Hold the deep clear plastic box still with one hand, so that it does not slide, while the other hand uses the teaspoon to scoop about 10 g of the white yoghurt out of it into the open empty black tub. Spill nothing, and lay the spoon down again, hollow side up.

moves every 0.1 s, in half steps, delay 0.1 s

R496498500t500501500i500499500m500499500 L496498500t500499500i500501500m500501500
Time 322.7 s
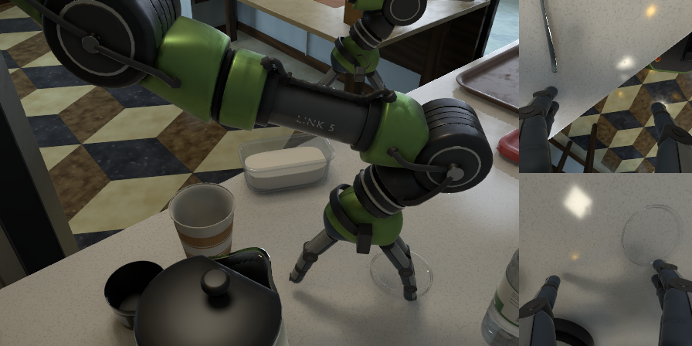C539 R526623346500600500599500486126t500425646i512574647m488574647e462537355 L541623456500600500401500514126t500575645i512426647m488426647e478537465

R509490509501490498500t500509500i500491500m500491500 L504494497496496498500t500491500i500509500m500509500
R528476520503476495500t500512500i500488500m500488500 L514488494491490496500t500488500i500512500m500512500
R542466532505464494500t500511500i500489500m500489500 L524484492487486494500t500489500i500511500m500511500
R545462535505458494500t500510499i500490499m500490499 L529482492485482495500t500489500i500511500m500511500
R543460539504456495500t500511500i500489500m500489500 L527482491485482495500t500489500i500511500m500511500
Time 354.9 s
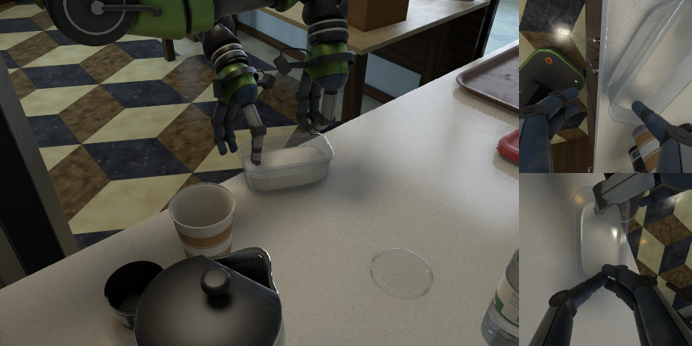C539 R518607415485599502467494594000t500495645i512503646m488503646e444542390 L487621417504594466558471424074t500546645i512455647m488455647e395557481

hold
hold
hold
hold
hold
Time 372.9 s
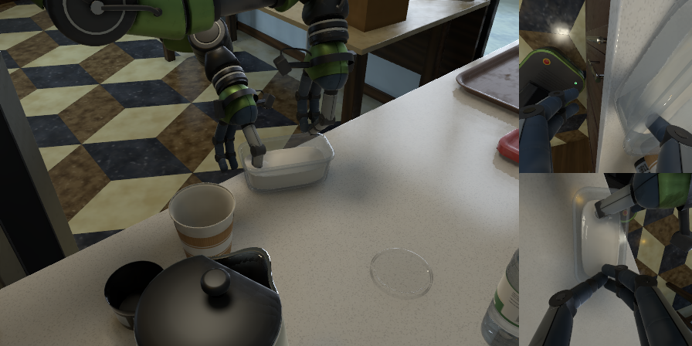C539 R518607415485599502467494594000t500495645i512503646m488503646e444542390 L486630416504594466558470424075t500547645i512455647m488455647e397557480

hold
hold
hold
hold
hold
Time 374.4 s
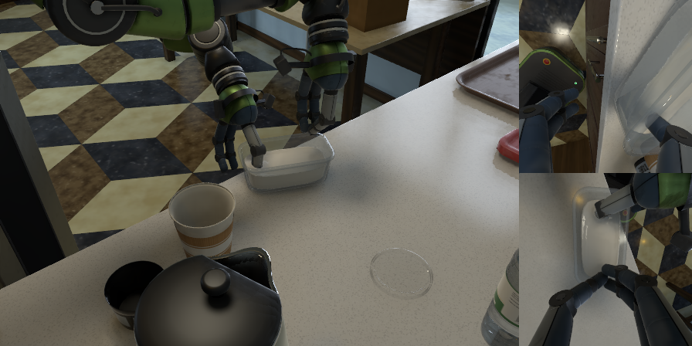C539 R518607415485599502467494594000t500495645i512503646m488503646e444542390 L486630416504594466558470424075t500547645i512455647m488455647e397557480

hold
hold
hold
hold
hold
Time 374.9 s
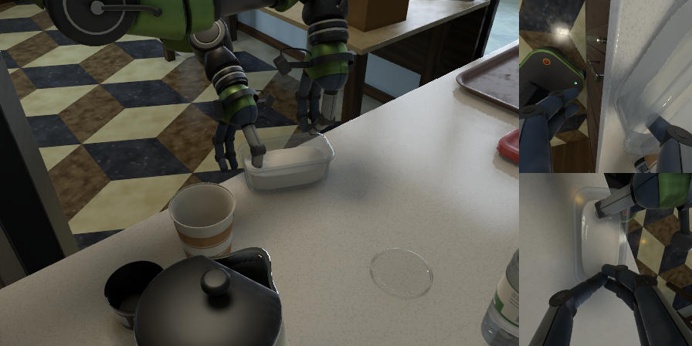C539 R518607415485599502467494594000t500495645i512503646m488503646e444542390 L486630416504594466558470424075t500547645i512455647m488455647e397557480

hold
hold
hold
hold
Lt500498501
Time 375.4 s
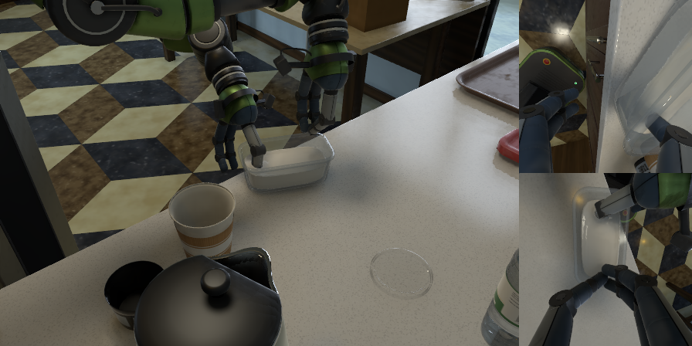C539 R518607415485599502467494594000t500495645i512503646m488503646e444542390 L486630416504594466558470424075t500547645i512455647m488455647e397557480

hold
hold
hold
hold
L498504499t500498500
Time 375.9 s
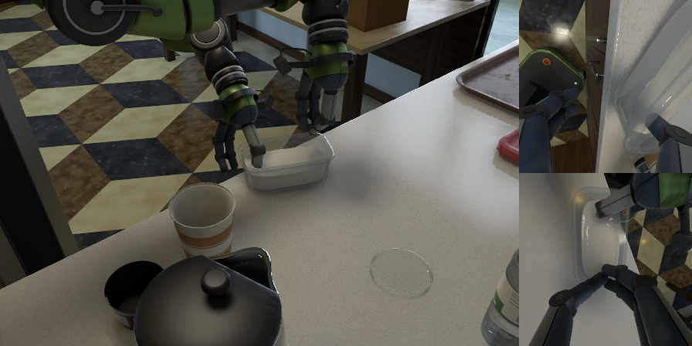C539 R518607415485599502467494594000t500495645i512503646m488503646e444542390 L486630416504594466557470424075t500547646i512455647m488455647e397557480

hold
L496502498
hold
hold
Lt500498499
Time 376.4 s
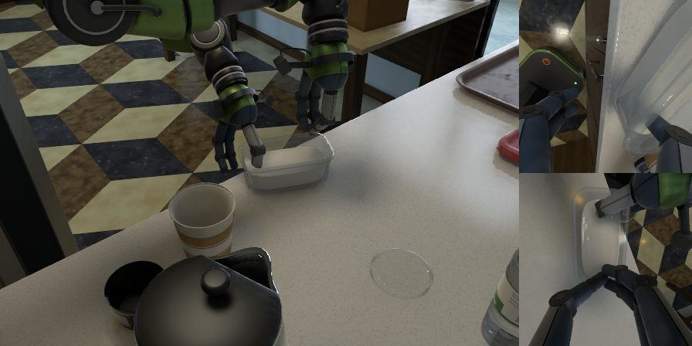C539 R518607415485599502467494594000t500495645i512503646m488503646e444542390 L486630416504594466558470424075t500547646i512455647m488455647e397557480

hold
hold
hold
hold
Lt500499501
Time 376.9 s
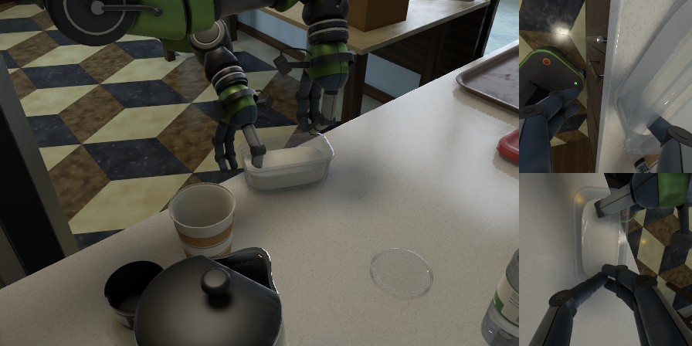C539 R518607415485599502467493594000t500495645i512503646m488503646e444542390 L486630416504594466558470424074t500546645i512455647m488455647e397557480

L497502501
hold
hold
hold
hold
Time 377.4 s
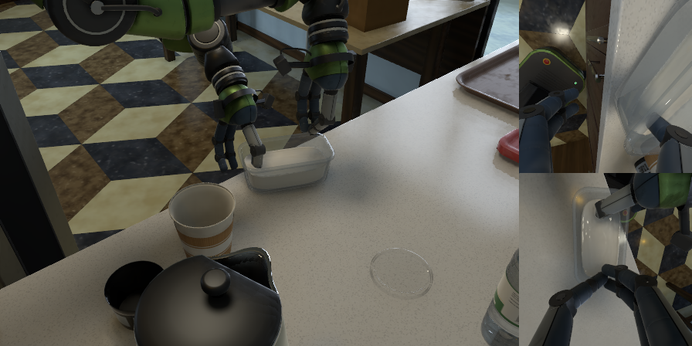C539 R518607415485599502467494594000t500495645i512503646m488503646e444542390 L486630417504594466558470424075t500547645i512455647m488455647e397557480

Lt500497500
hold
hold
hold
L498502499
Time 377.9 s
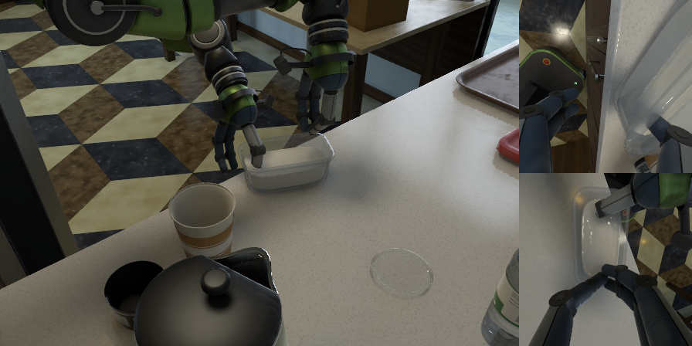C539 R518607415485599502467494594000t500495645i512503646m488503646e444542390 L486630416504594466558470424075t500547645i512455647m488455647e397557480

hold
hold
hold
hold
hold
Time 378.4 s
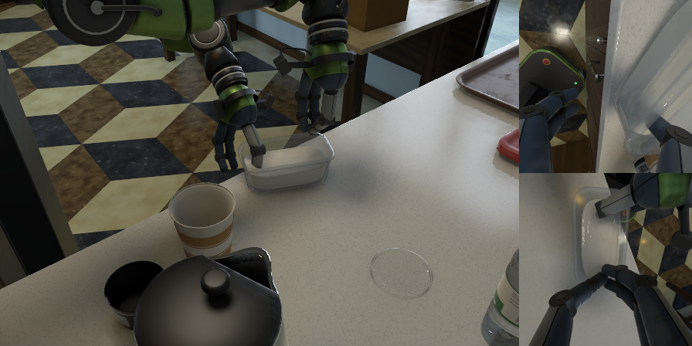C539 R518607415485599502467494594000t500495645i512503646m488503646e444542390 L486630416504594466558470424075t500547645i512455647m488455647e397557480

hold
hold
Lt500497501
hold
hold
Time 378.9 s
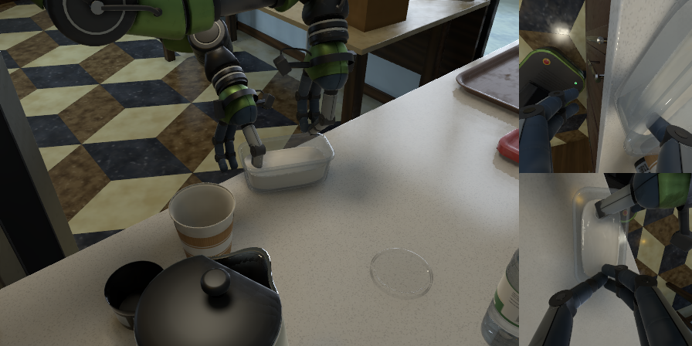C539 R518607415485599502467494594000t500495645i512503646m488503646e444542390 L486630416504594466558470424075t500547645i512455647m488455647e397557480

hold
hold
hold
Lt500498500
hold
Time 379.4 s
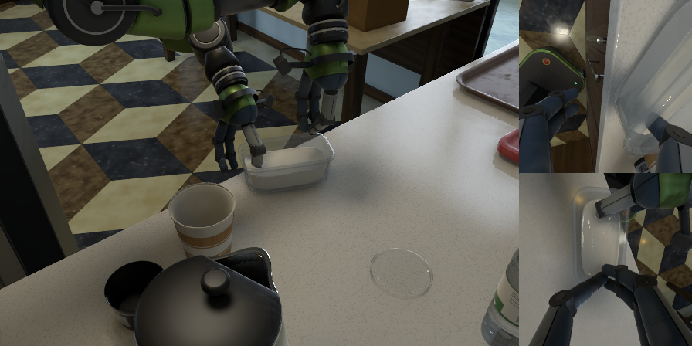C539 R518607415485599502467494594000t500495645i512503646m488503646e444542390 L486630416504594466557470424075t500546646i512455647m488455647e397557480

hold
hold
hold
Lt500498499
hold
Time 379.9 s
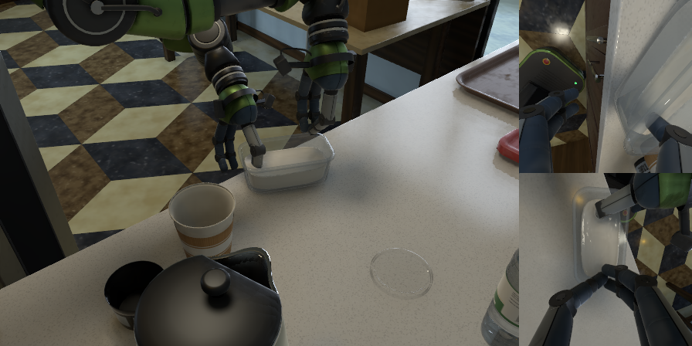C539 R518607415485599502467494594000t500495645i512503646m488503646e444542390 L486630416504594466558470424075t500547646i512455647m488455647e397557480

hold
L498500499
hold
L498502499t500497501
hold
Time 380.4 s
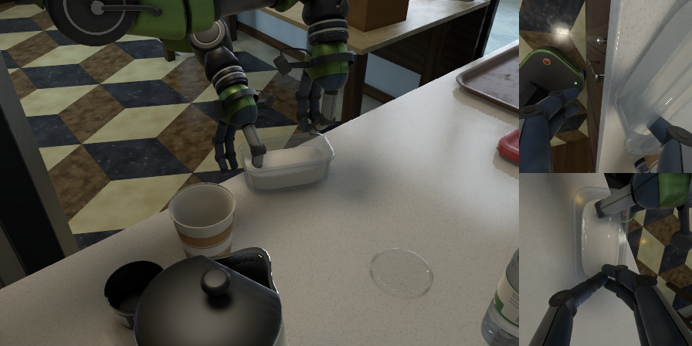C539 R518607415485599502467493594000t500495645i512503646m488503646e444542390 L486630416504594466558470424075t500547645i512455647m488455647e397557480

hold
hold
hold
hold
hold
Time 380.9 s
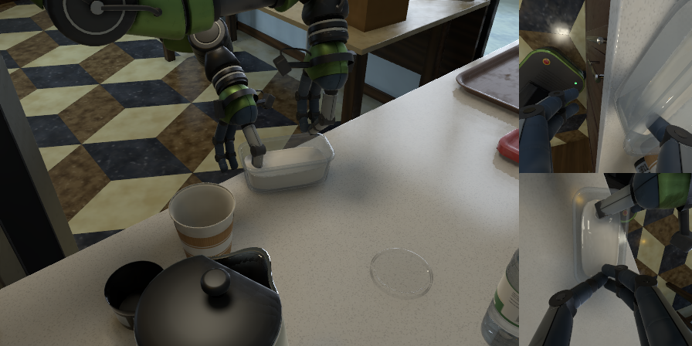C539 R518607415485599502467494594000t500495645i512503646m488503646e444542390 L486630416504594466558470424074t500546645i512455647m488455647e397557480

hold
hold
Lt500498501
hold
hold
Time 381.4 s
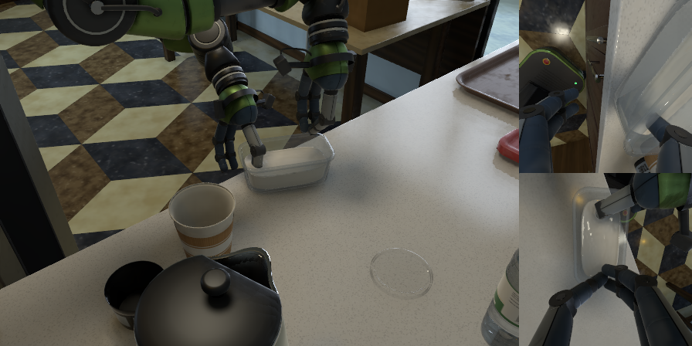C539 R518607415485599502467494594000t500495645i512503646m488503646e444542390 L486630416504594466557470424074t500546646i512455647m488455647e397557480

Lt500498500
hold
L496502498
hold
hold
